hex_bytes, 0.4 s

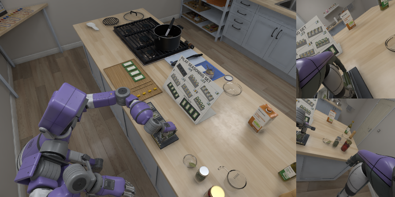R -125 783 194, 0 100 0, 100 0 0, 96, tips 15 -12 123, 21 106 124, 4 106 125, -13 107 122. L 132 997 561, 9 99 5, -86 10 -49, 31, tips 15 -15 124, 15 -78 125, 6 -44 66, -10 -42 59. Base. Camera 1953, 0 75 66, 100 0 0

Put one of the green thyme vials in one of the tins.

8008008008008008000008008008008008008008008008008008008007FF809836800800800A8A7F985F8098037AC809800800800800800800800800800
